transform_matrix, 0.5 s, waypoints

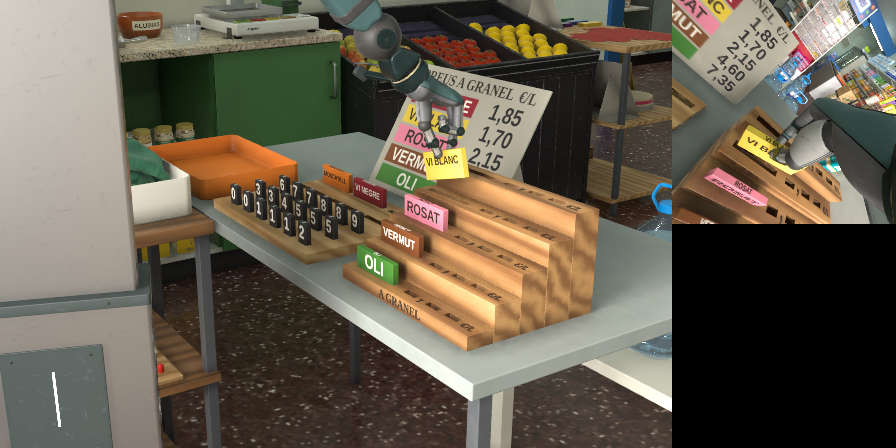R 165 -637 996, -9 -9 -99, 28 -96 7, 1, tips 15 35 124, 16 58 125, 6 44 64. Base. Camera -1323 -152 1398, 93 -18 -33, -20 -98 -1
matrix: 0.956 0.280 -0.087 0.165 0.272 -0.958 -0.094 -0.637 -0.110 0.066 -0.992 0.996; gripper: 0.001; thumb: 0.015 0.035 0.124; index: 0.016 0.058 0.125; middle: 0.006 0.044 0.064
base: 0.000 0.000 0.000

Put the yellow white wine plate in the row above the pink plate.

matrix: 0.954 0.281 -0.100 0.160 0.271 -0.957 -0.101 -0.644 -0.124 0.069 -0.990 0.989; gripper: 0.000; thumb: 0.016 0.044 0.122; index: 0.017 0.050 0.123
